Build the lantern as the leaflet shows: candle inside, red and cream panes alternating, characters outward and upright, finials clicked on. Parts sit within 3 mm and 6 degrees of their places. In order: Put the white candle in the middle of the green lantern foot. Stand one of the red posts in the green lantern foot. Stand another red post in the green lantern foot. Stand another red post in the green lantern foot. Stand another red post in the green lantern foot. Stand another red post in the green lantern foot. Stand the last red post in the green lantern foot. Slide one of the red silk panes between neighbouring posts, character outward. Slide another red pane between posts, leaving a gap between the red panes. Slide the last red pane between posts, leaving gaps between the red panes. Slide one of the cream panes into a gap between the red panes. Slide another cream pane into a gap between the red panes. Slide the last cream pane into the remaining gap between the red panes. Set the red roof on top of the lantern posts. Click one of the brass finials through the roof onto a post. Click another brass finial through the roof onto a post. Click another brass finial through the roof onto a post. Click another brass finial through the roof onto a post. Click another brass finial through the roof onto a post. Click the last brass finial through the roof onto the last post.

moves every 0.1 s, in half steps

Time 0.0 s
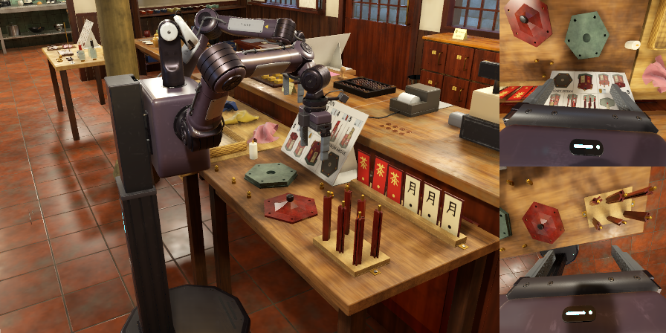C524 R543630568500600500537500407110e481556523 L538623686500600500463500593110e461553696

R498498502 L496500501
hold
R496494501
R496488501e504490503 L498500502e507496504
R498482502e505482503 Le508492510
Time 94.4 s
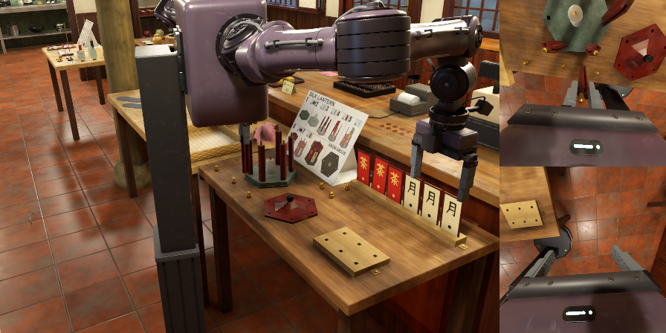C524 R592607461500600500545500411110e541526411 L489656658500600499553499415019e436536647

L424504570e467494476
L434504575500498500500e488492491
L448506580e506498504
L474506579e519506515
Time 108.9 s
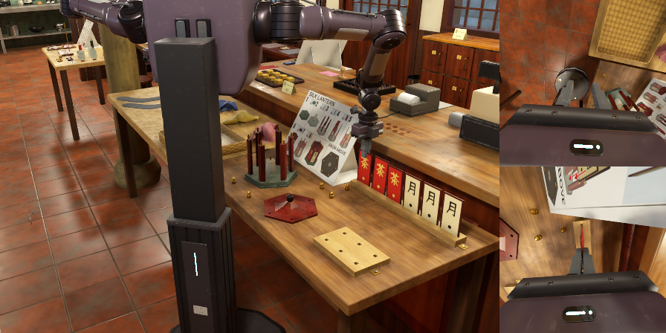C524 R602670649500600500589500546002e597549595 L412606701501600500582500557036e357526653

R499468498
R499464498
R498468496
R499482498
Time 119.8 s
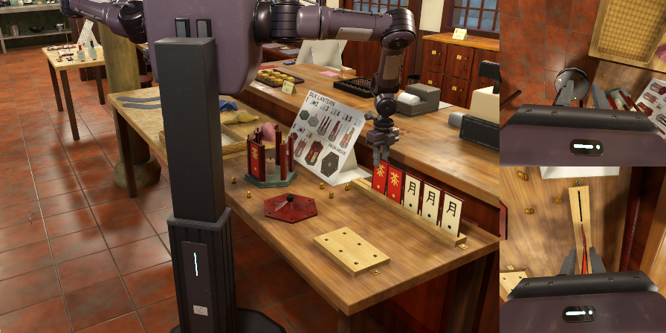C524 R611671631500600499589500546026e600547581 L412606701501600500582500557036e357526653

R499496498502500499474
hold
hold
hold
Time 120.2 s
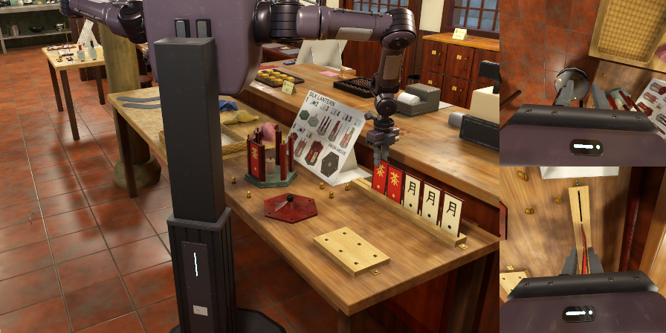C524 R611671631500600500589500546014e600547580 L412606700501600500582500557036e357526653

hold
hold
R498496496
R498482496
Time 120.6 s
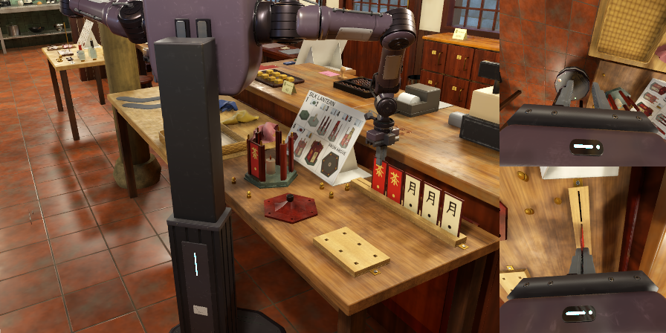C524 R611671631500600500589500546002e600547580 L412606701501600500582500557036e357526653

R499468498
R499466498
R497470499
R498482496
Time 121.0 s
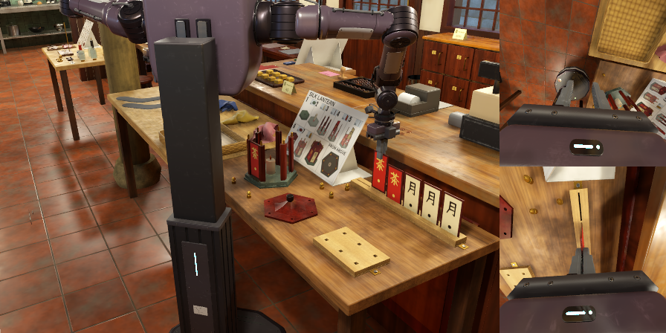C524 R611664631500600500589500546002e600544576 L412606700501600500582500557036e357526653

R499492498
hold
hold
R487492504500490500500
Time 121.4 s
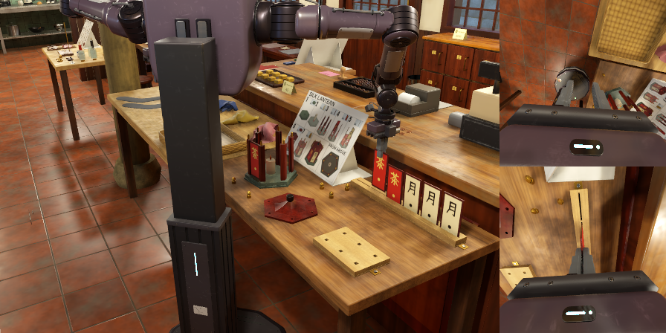C524 R611663631500600500588500547002e600544576 L412606701501600500582500557036e357526653

R474484511500480500500
R465478515500474500500
R458476518500468500500
R452474521500466500500
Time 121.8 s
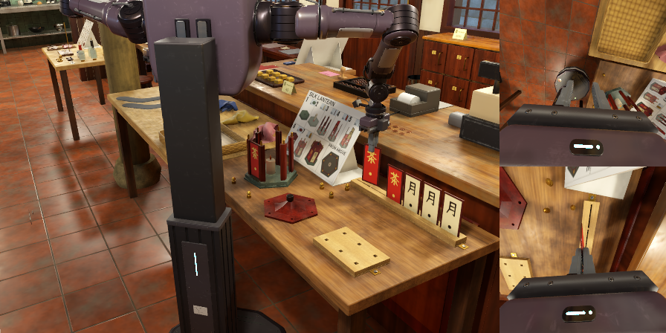C524 R603658635500600500575500566002e600543576 L412606700501600500582500557036e357526653

R453472523500464500500
R453472523500464500500
R452472521500464500500
R452472521500462500500
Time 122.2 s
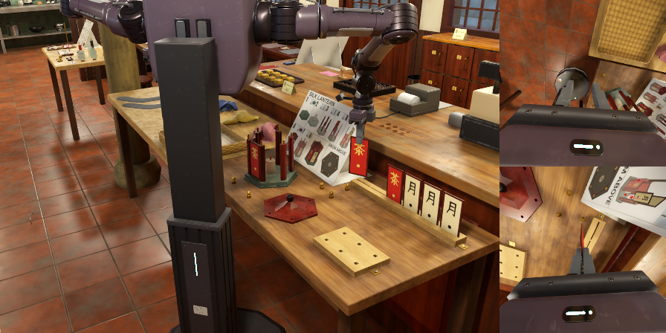C524 R593652641500600500554500584002e600542578 L412606701501600500582500557036e357526653

R452472521500464500500
R452474521500464500500e500488531
R452474521500464500500
R453472523498464501500
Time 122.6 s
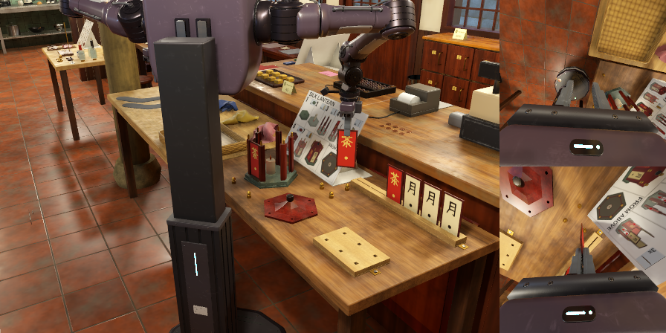C524 R584647645500600500531500595002e600540583 L412606701501600500582500557036e357526653

R453472523498464501500
R452472521501464502500
R454472520501464502500
R454472520500464500500
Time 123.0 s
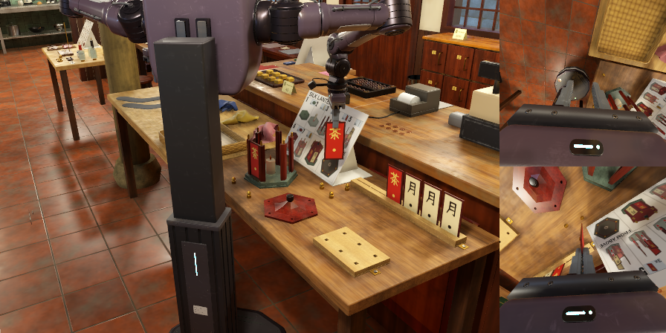C524 R572640651500600500500500600002e599539589 L412606701501600500582500557036e357526653

R452472521500462500500
R452474521500462500500
R453474523501464502500e489484541
R455472522501464502500
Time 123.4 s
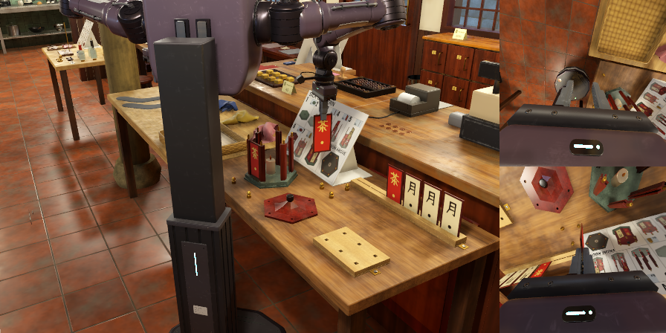C524 R562635657499600500471500596002e597536598 L412606701501600500582500557036e357526653

R454470520500464500500
R454472520500464500500
R454474520500464500500
R454474520500464500500
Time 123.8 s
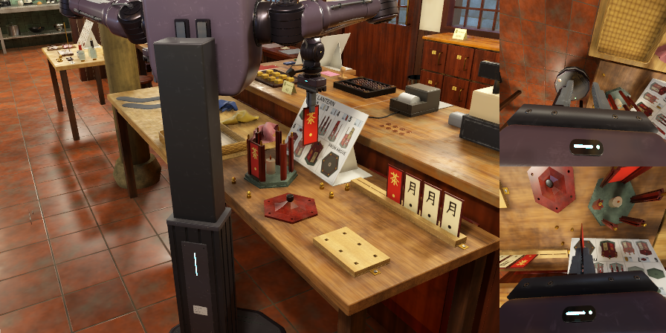C524 R551629662500600500446500584002e594533607 L412606701501600500582500557036e357526653

R455472522501464502500
R455472522501464502500
R454474520500464500500e471468545
R454476520500464500500e462458550
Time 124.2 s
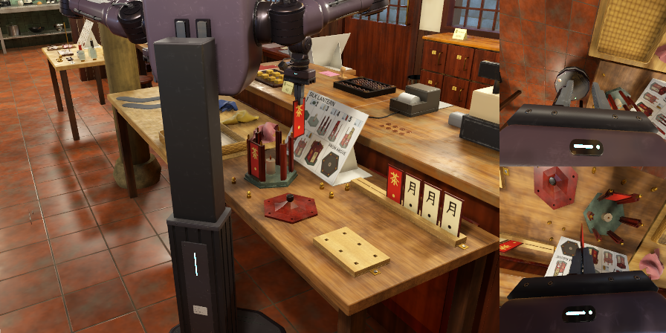C524 R541623667499600499424500565002e589528616 L412606701501600500582500557036e357526653

R457478521500466500500
R461484517500470500500
R467492514500474500500
R479506508501482502500
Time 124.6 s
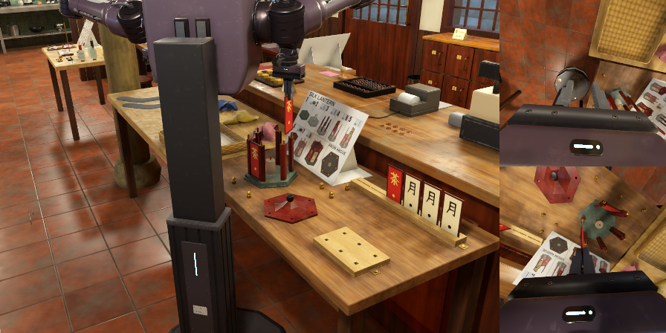C524 R532620672500600499412500547002e582524624 L411606701501600500582500557036e357526653

R492518502501490502500
R499514498
hold
hold
hold
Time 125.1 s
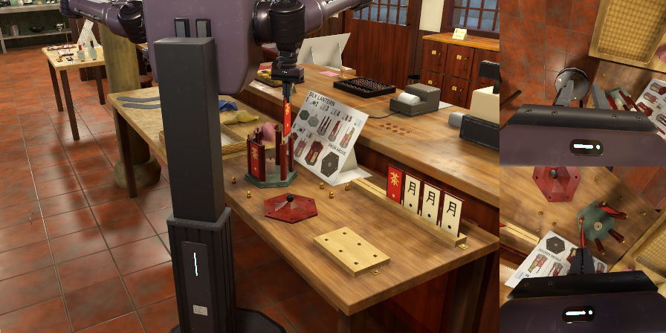C524 R532623672499600499410499544002e582525625 L412606701501600500582500557036e357526653

R503502496
R507508496
R507518496
R503526496
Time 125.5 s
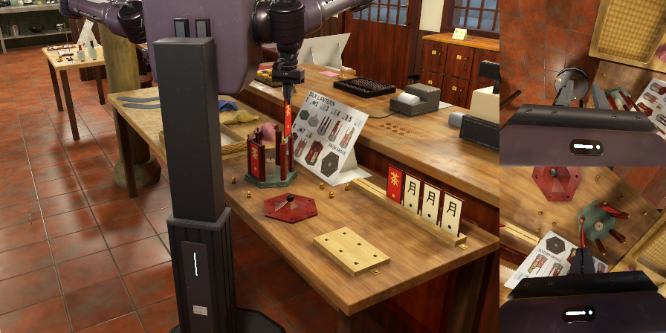C524 R532625672499600499410500544002e582526625 L412606701501600500582499557036e357526653

R501524497
R501520497
R501524497
R500534496
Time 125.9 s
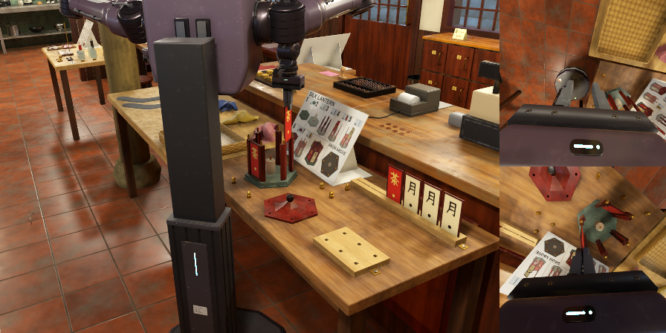C524 R532631672499600499410500544002e581529626 L412606701501600500582500557036e357526653

R500552496e486522518
R501566497
R502578499
R501584497
